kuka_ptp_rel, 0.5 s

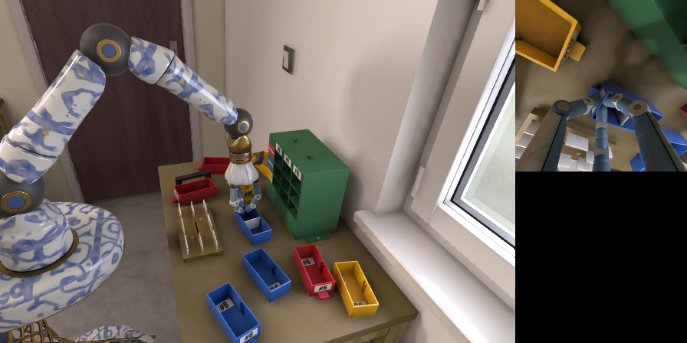R joints -20 37 -15 95 3 47 87, 557 44 37, 4 -12 -99, 15 -98 12, 6, tips 0 -11 147, 9 6 147, -9 6 146. Torso joints 514. Base. Camera 347 -651 619, 28 80 -53, 95 -31 4

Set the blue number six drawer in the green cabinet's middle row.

PTP_REL {A1 -0.19, A2 -1.93, A3 -0.26, A4 -1.00, A5 -0.46, A6 3.08, A7 -0.44}
GRIP(0.0)
SET_thumb({thumb_x 0.0, thumb_y 1.6, thumb_z -2.8})
SET_index({index_x -5.7, index_y -3.0, index_z -3.8})
SET_middle({middle_x 9.1, middle_y -5.5, middle_z -4.1})
